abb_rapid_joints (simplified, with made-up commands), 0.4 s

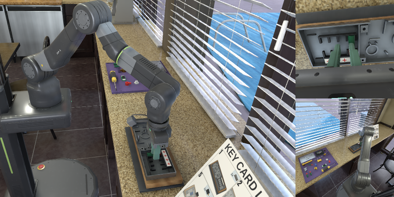R joints 45 58 54 0 68 -44, 473 -509 930, 0 0 -100, 2 100 0, 18. Torso joints 481. Base. Camera 261 -1140 1544, 23 83 -51, 97 -24 5
MoveAbsJ [45.2,57.6,54.4,0.2,68.0,-44.2], v10, fine, tool0;
g_MoveTo 18.4;
Set_torso [481.2];
Set_base [0.0,0.0,0.0];

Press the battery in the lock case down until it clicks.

MoveAbsJ [44.0,54.0,58.0,0.1,67.8,-42.9], v80, fine, tool0;
g_MoveTo 23.4;
Set_base [-0.1,0.0,0.0];
